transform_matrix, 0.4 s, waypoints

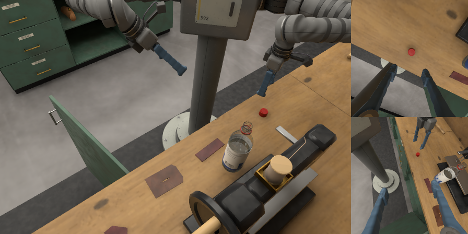R 478 -130 1183, -23 58 -79, 76 61 22, 118. L 368 224 1028, -1 0 -100, 90 -43 -1, 68. Camera 1120 -23 1728, -61 -8 -79, -16 99 2
right matrix: -0.605 0.763 -0.228 0.478 0.548 0.607 0.575 -0.130 0.577 0.223 -0.786 1.183; gripper: 0.118
left matrix: 0.426 0.905 -0.010 0.368 0.905 -0.426 -0.004 0.224 -0.008 -0.007 -1.000 1.028; gripper: 0.068

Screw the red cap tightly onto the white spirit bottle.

right matrix: -0.277 0.952 -0.134 0.566 0.535 0.268 0.801 -0.109 0.798 0.150 -0.583 1.110
left matrix: 0.091 0.996 -0.001 0.383 0.996 -0.091 0.000 0.251 0.000 -0.001 -1.000 0.962; gripper: 0.064
